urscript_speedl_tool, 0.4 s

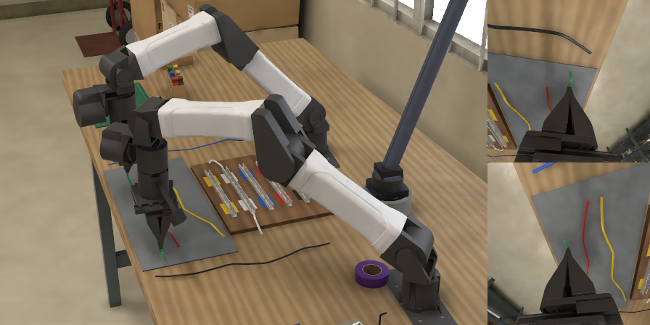R -274 816 1554, 0 100 1, 96 -1 28, 0. L -177 837 1280, -4 100 4, -96 -2 -28, 0. Camera 862, -1 46 89, 100 2 0

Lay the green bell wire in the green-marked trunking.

speedl(in_tool([0.008, -0.011, -0.019, 0.05, 0.04, -0.04]), a=5) # right
rq_move(255) # right
speedl(in_tool([-0.007, 0.018, -0.048, -0.07, -0.01, 0.05]), a=5) # left
rq_move(255) # left
